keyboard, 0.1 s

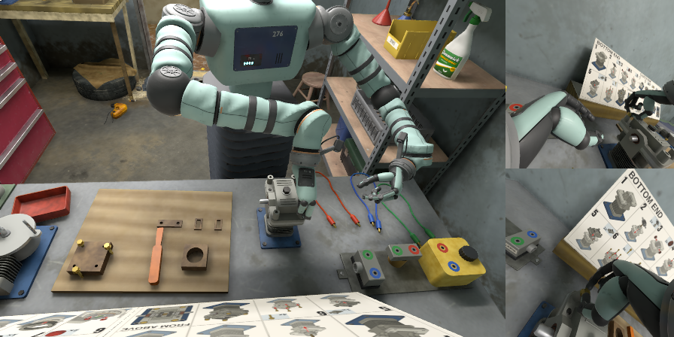R 145 519 370, 0 100 0, -7 0 -100, 2, tips 15 28 91, 16 48 93, 5 37 53. L 314 521 439, -96 26 -8, -9 0 100, 12, tips 13 -22 104, 13 -56 105, 5 -37 62. Base. Camera 678, 4 72 69, 100 -6 0

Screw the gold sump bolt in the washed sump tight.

R> z2 thumb 0 -1 0 index 0 1 0
